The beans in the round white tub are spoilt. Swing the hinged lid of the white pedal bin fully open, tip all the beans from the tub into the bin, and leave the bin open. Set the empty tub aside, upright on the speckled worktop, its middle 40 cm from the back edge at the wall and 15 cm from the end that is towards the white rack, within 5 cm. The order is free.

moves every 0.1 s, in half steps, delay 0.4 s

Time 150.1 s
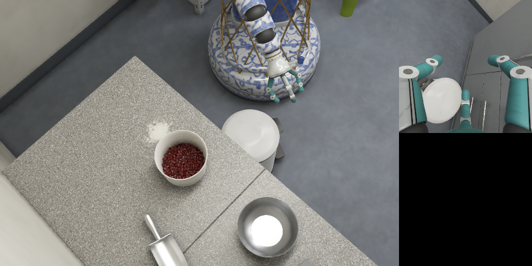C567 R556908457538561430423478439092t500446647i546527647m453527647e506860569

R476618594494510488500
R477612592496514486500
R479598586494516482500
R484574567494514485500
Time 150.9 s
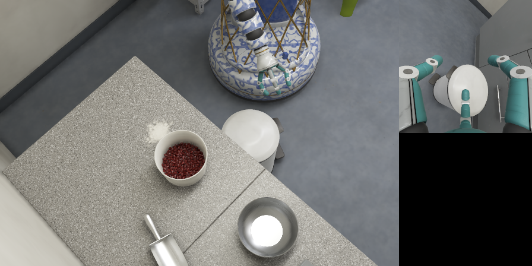C567 R549943484537553424416485448092t500446647i546527647m453527647e498870588

hold
hold
R501504498
R501518498e498518499
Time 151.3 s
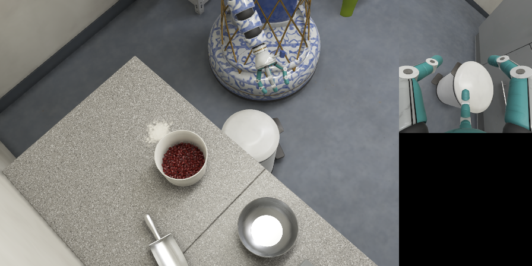C567 R548945486537551422414486450092t500446647i546527647m453527647e498870589

R501536498e500536500
R502554501e498554499
R502568501e501562496
R502568501e499562494
R501564498e501560496
R501558498e501558498
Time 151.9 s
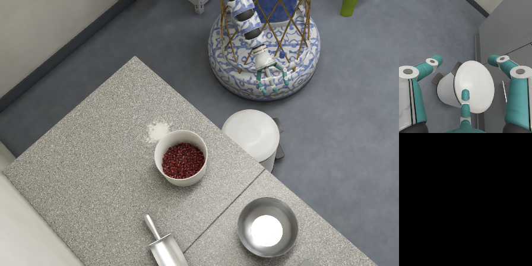C567 R548949486537551422414486450092t500446647i546527647m453527647e498874589

R501552498e500556503
R500540500e499550507
R502524501e499534507
Re501516506
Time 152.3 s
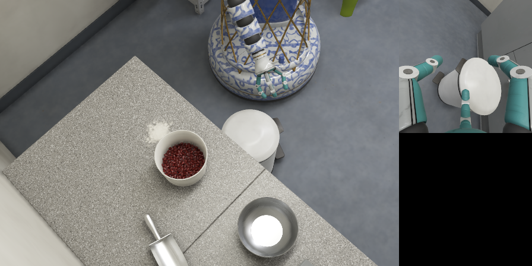C567 R548959486537551422414486450092t500446647i546527647m453527647e498884588

hold
hold
R500502500
hold
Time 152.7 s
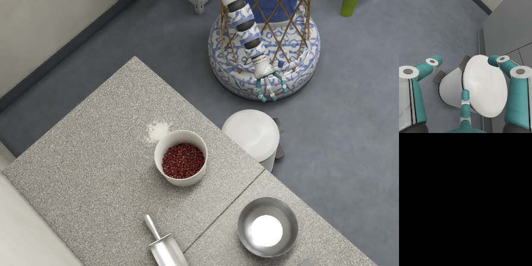C567 R548965486537551422414486450092t500446647i546527647m453527647e498890589

hold
R516530493501504496500
R531558487501506493500
R544578474500508490500
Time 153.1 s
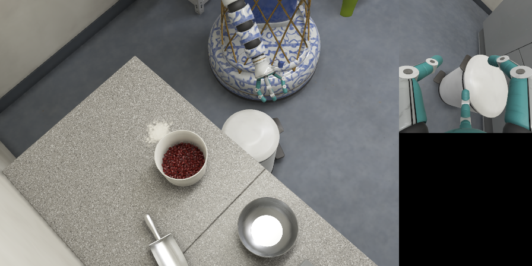C567 R548965486537551422414486450092t500446647i546527647m453527647e498890589

R547578461499508492500
R543572453501508493500
R543560437
R539548426503504497500
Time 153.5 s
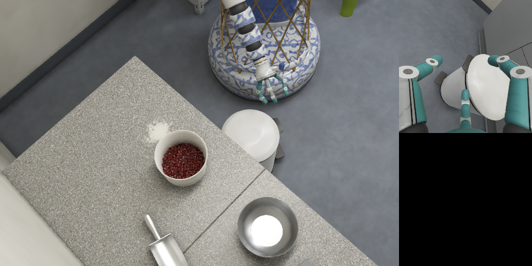C567 R551971485536550421413488452092t500446647i546527647m453527647e501893584

R538534415
R531520417
R527500429
R515478453500502500500
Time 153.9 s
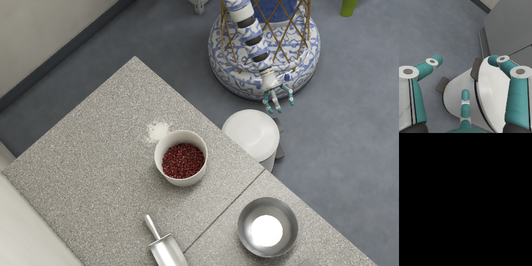C567 R558981476536548420411492455092t500446647i546527647m453527647e509896568

R506456477
R496438492
R492418494
R485404493497500500500
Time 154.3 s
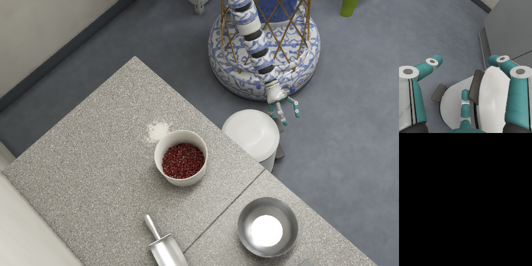C567 R562983464536548420411492456092t500446647i546527647m453527647e515896554

R478396492
R475388490496498499500m502501500
R468384489496498499500
R459378485494498498500m503501500
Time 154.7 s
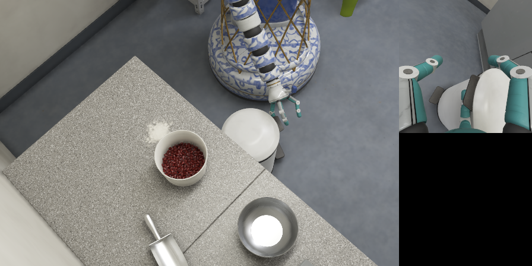C567 R561974463535549420410492456093t500446647i546527647m452527647e513895560

R453378482
R444384480
R438388475496500499500
R428396475496500499500m502501500
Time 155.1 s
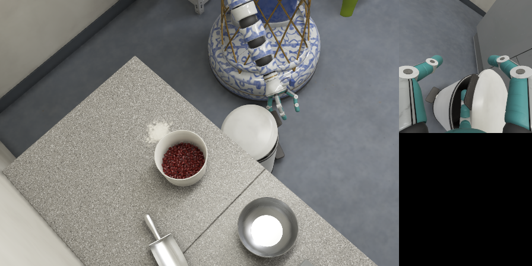C567 R556955462535547419410492456093t500446647i546527647m452527647e508890572

R423400471494500498500e418474496
R415406468e406474486
R410414466496500499500
R404424463496500499500m501501500
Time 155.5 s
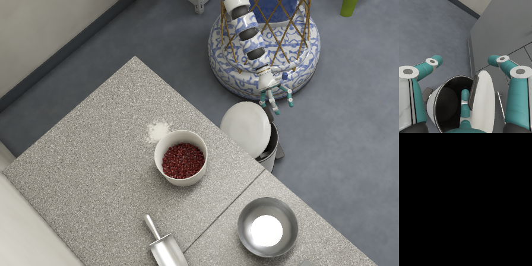C567 R547938458536546419410493456092t500446647i546527647m453527647e501886576

R399430462
R395444461496500499500
R389452459
R389462459m500501500
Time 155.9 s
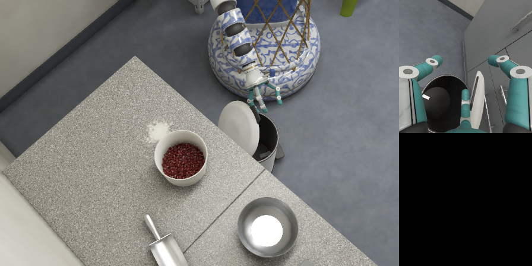C567 R533924453536544418410493456092t500446647i546527647m454527647e486881573

R389470459497502500500
R399480462
R413488468497502500500
R430492472m499501500
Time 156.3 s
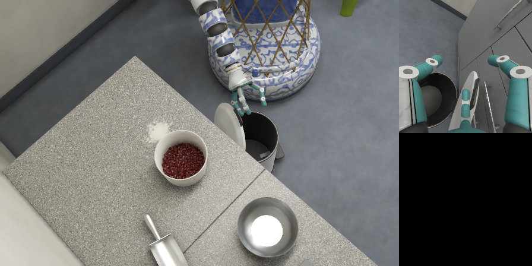C567 R517916447537542417411493456092t500446647i546527647m454527647e466874566

R446494477m499500500
R463498485497502500500
R478498490
hold
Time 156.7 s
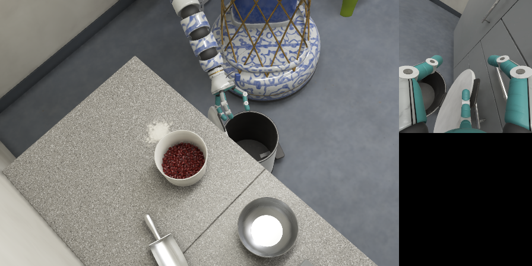C567 R502914442537542417410493456092t500446647i546527647m454528647e451864559

Rm499505500
Rm498506500
Rm498507500
R502498501m498508500
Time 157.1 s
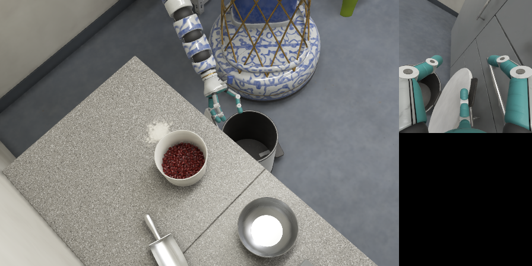C567 R498914440537541416410493457090t500446647i546527647m454523647e447862556

R506492499t500492500i507504500m491513499
R521472496502498501500t500481500i517510500m478521497
R537448489504498501500t500475500i520512500m471525495
R553422479509496502500t500483500i517510499m473523492e529484480
R565404467514494501500m476520490e528470459
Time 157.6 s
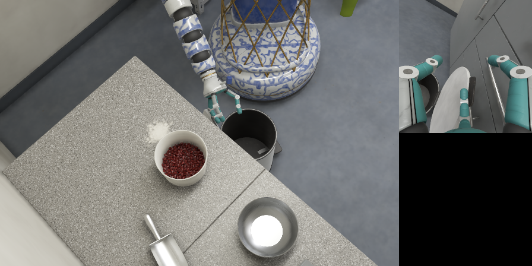C567 R497914440537540416410493457090t500446647i546527647m454523647e447862556

R572388455519492502500t500496499e525456430
R573378448520490504500m495505496e520446411
R571368441520490504500t500499499m507493505e516436394
R562366442519490505500t500501500m511489508e512432389
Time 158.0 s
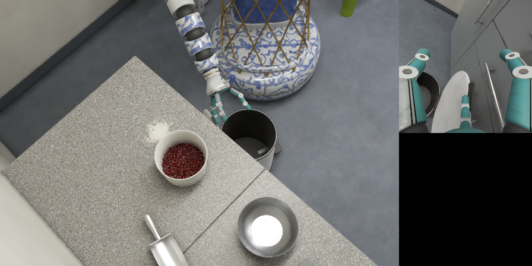C567 R503906438537542418410494456142t500420647i569540647m425544644e452861555

R553360440516488505500m510490507e509428381
R544362443515488507500m507494504e506426381
R534354442511488506500e503422382
R523354446509488508500e499420386
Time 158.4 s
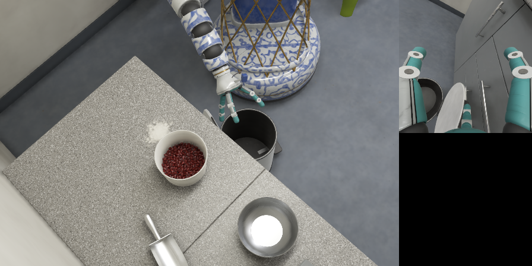C567 R514889430540551424412498452142t500417646i571541646m420549641e455853541

R511352448507488508500e495418391
R501350452504488508500e490418397
R490352456500488510500e486416406
R476350460495488509500e477416417
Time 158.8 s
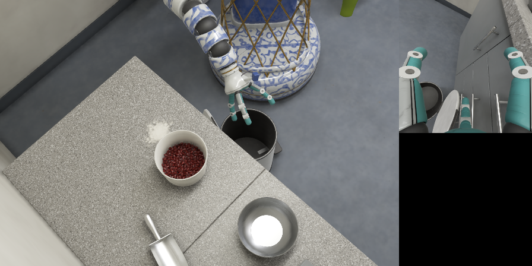C567 R520868421543558431415499447142t500419646i571541646m429542647e456841523

R462352464490488510500e468418431
R448356469487488510500e457422448
R433364474484490510500e449428464
R418374480481492511500e440436482
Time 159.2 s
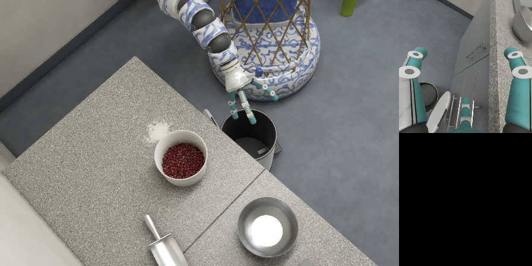C567 R520846414544561435419497442142t500418646i571541646m429541647e454829508

R402384488477494510500e431446503
R389400495473496511500e425460527
R375422502468498510500e419474550
R366442507467502512500
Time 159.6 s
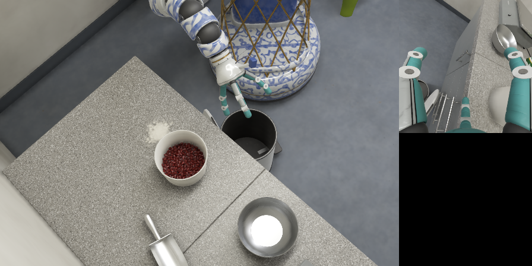C567 R511825409545560434423489438142t500418646i571541646m429541647e447817501

R358468511466506511500
R354492516466510511500
R356522520467512509500
R361544519468514510500e465562616
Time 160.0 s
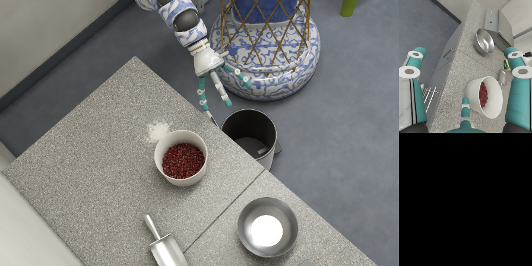C567 R497811408544554428425478438142t500418646i571541646m429541647e438812504

R372570518471516507500e482574611
R389582510472516506500e496578597
R412588498475516503500
R436584490479514501500
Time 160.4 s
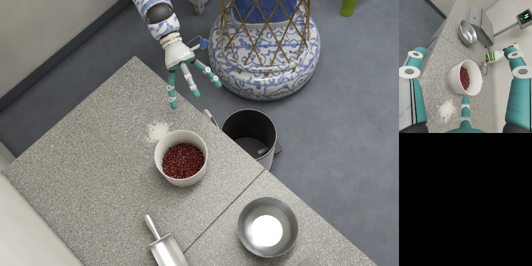C567 R475808409538543418425464445142t500418646i571541646m429541647e428815518

R462560490486510502500
hold
hold
hold
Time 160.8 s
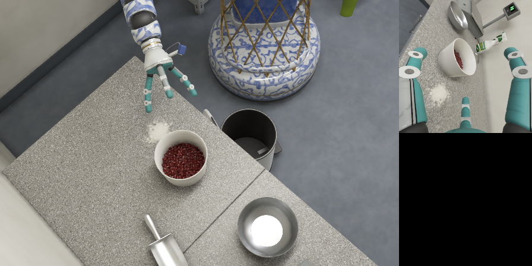C567 R457819411531531410422454457142t500418646i571541646m429541647e426827533

hold
hold
hold
hold
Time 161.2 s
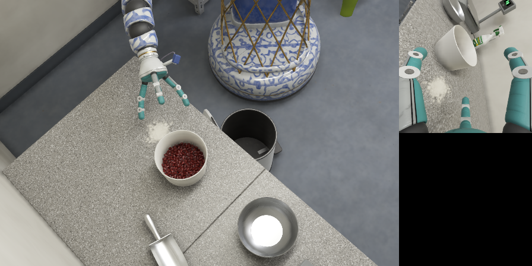C567 R451826409527526407421451463142t500418646i571541646m429541647e429834536

R503496503
R505494504
hold
R503496503
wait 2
Rt500499500i501500500m499500500
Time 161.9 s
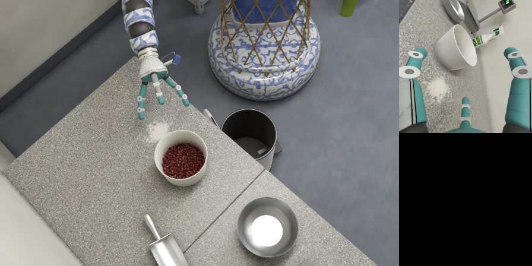C567 R452826409527526407421451463142t500418646i571541646m429541647e429834536

Rt500493497i506503497m494503497
Rt500484491i514508492m486508492
Rt500478485i520512486m480511486
Rt500479484i519511485m482510485
Rm488507489
Rt500495495
hold
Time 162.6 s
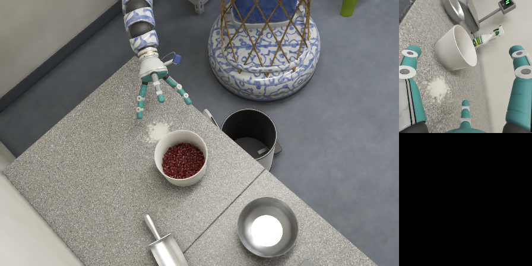C567 R452826409527526407421451463142t500403638i584548639m416548639e429834536

hold
R514510473496500499500
R526522442490500497500
R535532415488500496500
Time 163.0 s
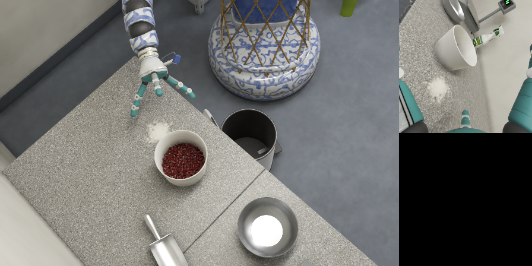C567 R452826409527526407421451463142t500391627i595555629m405555629e429834536

R539536403488500496500
R542532400488500496500
R540530399490502497500
R541524405e552522416
R536522414496502499500e547514422
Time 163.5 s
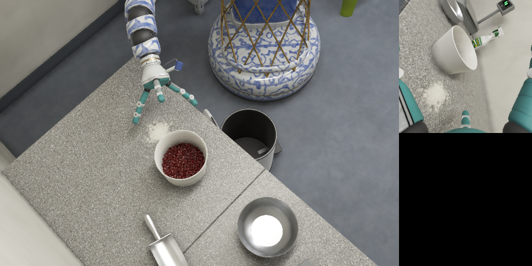C567 R455829401528522406420451465142t500391627i596555629m404555629e434839527

R532516425e538506433
R525510440497502500500e532504444
R517504460
R512498479
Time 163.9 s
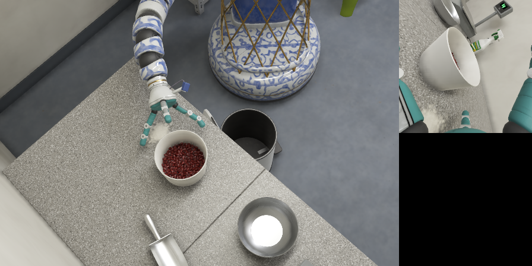C567 R460834385528517406419451467142t500391627i596555629m404555629e442844514

hold
hold
hold
hold
